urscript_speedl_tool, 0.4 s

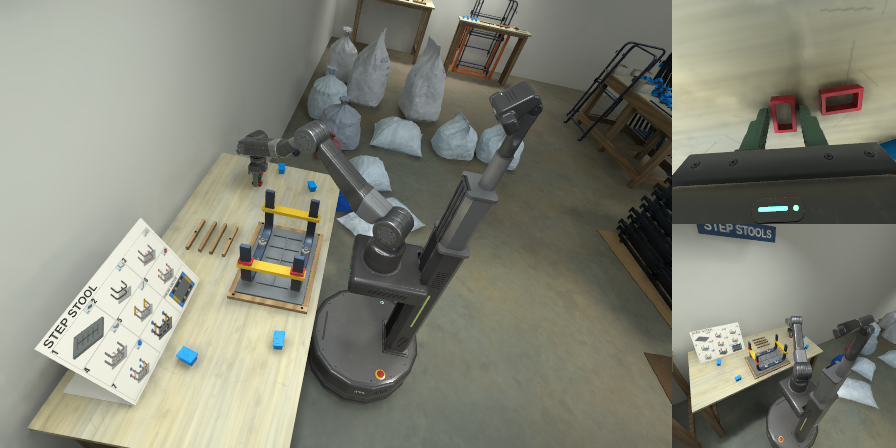R -213 1031 1321, 0 100 0, 20 0 98, 37. Base. Camera 1047, 11 68 72, 99 -16 0

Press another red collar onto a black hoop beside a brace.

speedl(in_tool([0.002, -0.001, -0.005, 0.00, 0.00, 0.00]), a=5)
rq_move(255)
set_base([0.000, 0.000, 0.000])
